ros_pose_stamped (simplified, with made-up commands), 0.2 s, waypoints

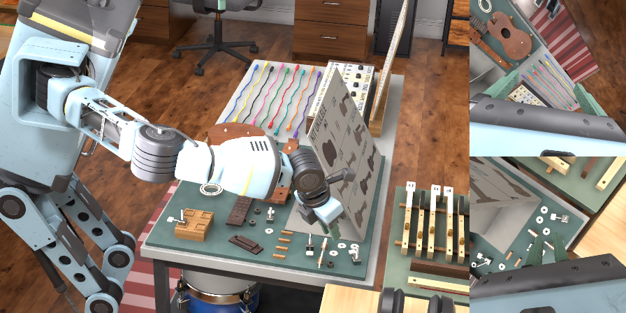R 670 -373 888, 34 25 -91, 58 -82 -1, 20. L 366 282 1210, 0 0 -100, -42 91 0, 110. Base. Camera 494 -1782 1878, -3 87 -49, 100 4 1
right_pose: {position: {x: 0.6697, y: -0.3728, z: 0.8884}, orientation: {x: -0.931, y: -0.294, z: -0.207, w: 0.069}}
right_gripper: {position: 0.0200}
left_pose: {position: {x: 0.3659, y: 0.2816, z: 1.2101}, orientation: {x: -0.217, y: 0.976, z: 0.000, w: 0.001}}
left_gripper: {position: 0.1100}
base: {forward: 0.0000, left: 0.0000, turn_left: 0.000}

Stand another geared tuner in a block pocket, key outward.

right_pose: {position: {x: 0.7124, y: -0.3843, z: 0.8845}, orientation: {x: -0.956, y: -0.195, z: -0.214, w: 0.042}}
left_pose: {position: {x: 0.3658, y: 0.2817, z: 1.2102}, orientation: {x: -0.217, y: 0.976, z: 0.000, w: 0.001}}
base: {forward: -0.0001, left: 0.0002, turn_left: 0.000}
